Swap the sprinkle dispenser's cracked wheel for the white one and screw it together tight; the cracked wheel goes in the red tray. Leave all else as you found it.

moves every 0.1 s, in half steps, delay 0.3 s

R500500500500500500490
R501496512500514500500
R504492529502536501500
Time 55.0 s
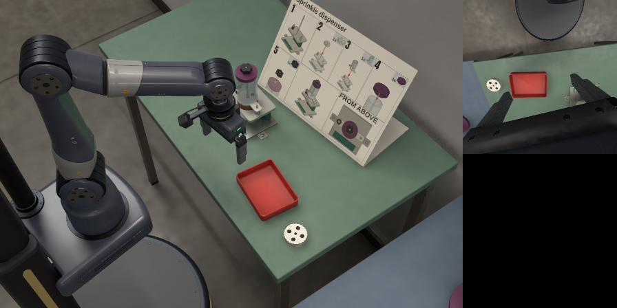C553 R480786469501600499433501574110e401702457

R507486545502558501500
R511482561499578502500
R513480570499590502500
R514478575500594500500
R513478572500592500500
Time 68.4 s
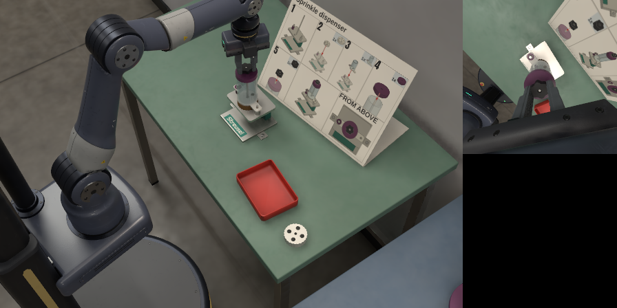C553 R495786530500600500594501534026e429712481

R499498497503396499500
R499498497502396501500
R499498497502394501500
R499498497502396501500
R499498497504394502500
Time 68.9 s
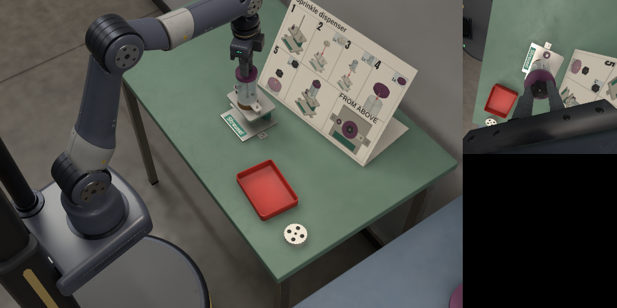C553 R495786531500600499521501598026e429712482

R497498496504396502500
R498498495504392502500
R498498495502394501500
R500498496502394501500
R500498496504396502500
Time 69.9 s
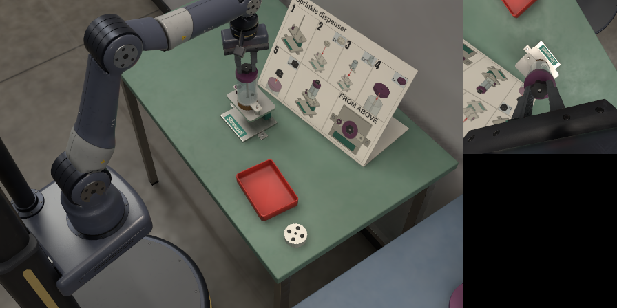C553 R495785531501600500405501467026e428712481

R500498496502396501500
R500498496502396501500
R502498496501394503500
R502498496502392501500
R502498496502404501500
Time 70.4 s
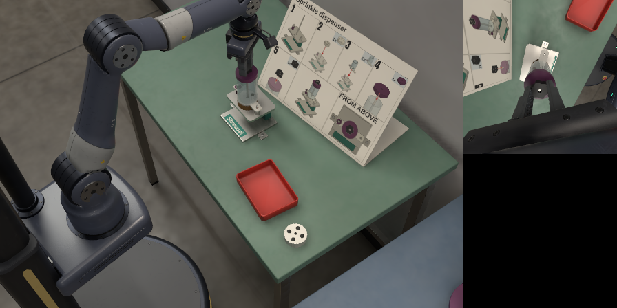C553 R495785531501600500467500406026e428712481

R502498496502442501500
hold
hold
R499498497500500500500
hold
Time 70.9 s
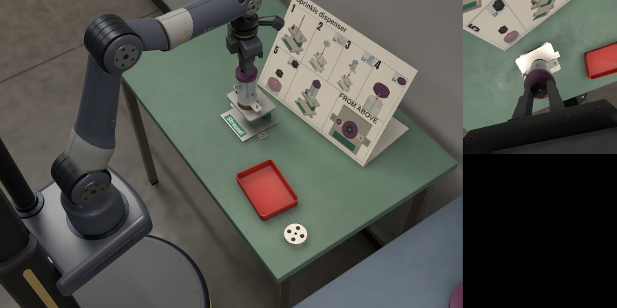C553 R495785530500600500542500409026e428712481

hold
hold
hold
R499498497500500500500
hold
hold
hold
R499498497500500500515
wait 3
R500500500500514500500
R501500498502554501500
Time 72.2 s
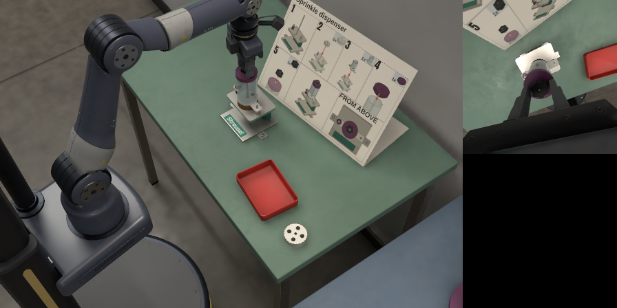C553 R495785530500600500542500409041e428712481

R501498498502590501500
R501498498499604502500
R499498497497604501500
R499500497498606499500
R498498499500604500500
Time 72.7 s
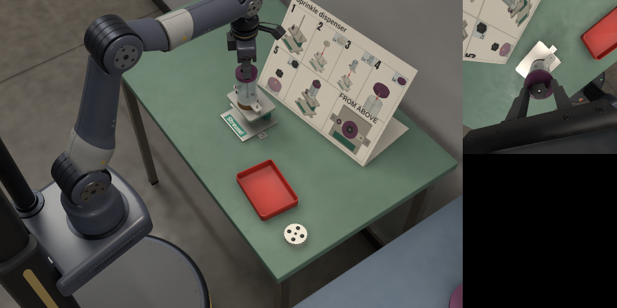C553 R495785530500600501495501400041e428712481

R498498499500606500500
R501500498500604500500
R501500498499604502500
R499498497499604502500
R498498499498606499500
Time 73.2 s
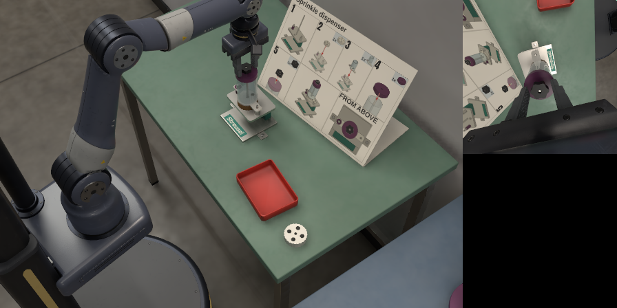C553 R495785530501600500413501451041e428712481

R498498499498604499500
R498500499500606500500
R499500497500606500500
R499498497499606502500
R501498498499604502500
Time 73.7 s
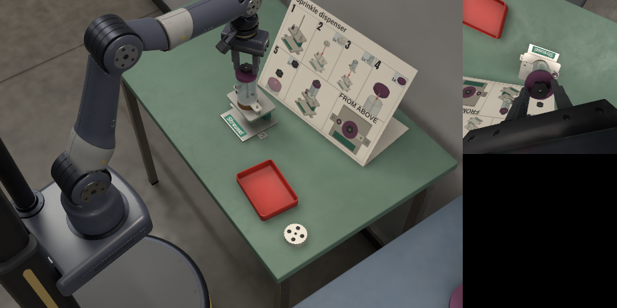C553 R495785530501600500412501547041e428712481

R500500500500604500500
R498500499500606500500
R498498499500606500500
R499498497498604499500
R499498497498606499500
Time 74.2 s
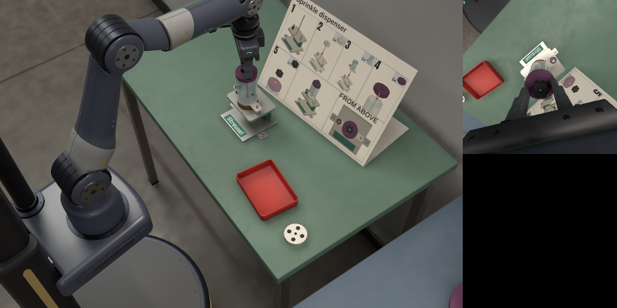C553 R495785530500600500493500600041e429712481

R498498499500604500500
R500498500500604500500
R501500498500606500500
R499500497500606500500
R499498497500592500500
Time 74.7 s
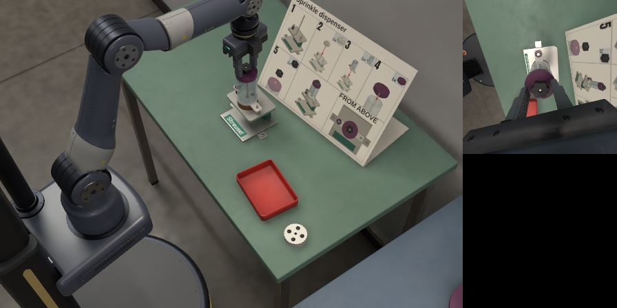C553 R495785530500600500580500560041e429712481

R499498497500552500500
R498498499500516500500
hold
R501500498
R501500498500500500460
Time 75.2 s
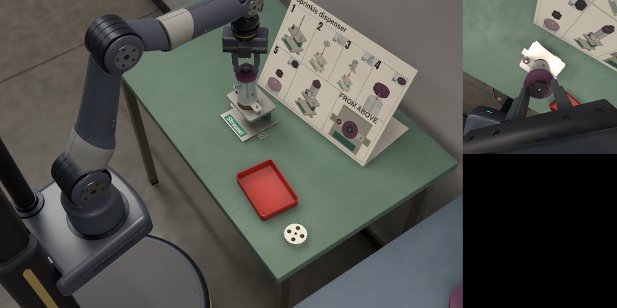C553 R495785530500600500600500490041e429712481

hold
hold
hold
hold
hold
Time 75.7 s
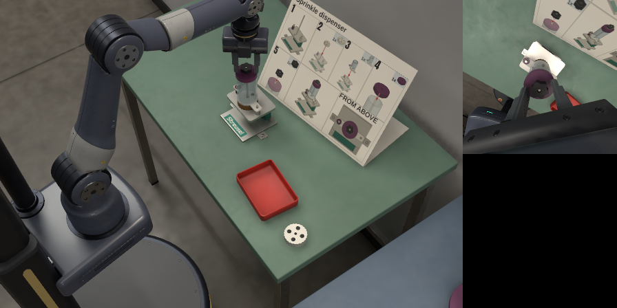C553 R495785530500600500599500490041e429712481

hold
hold
R499498497500486500500
R499498497500446500500
R499498497501410498500
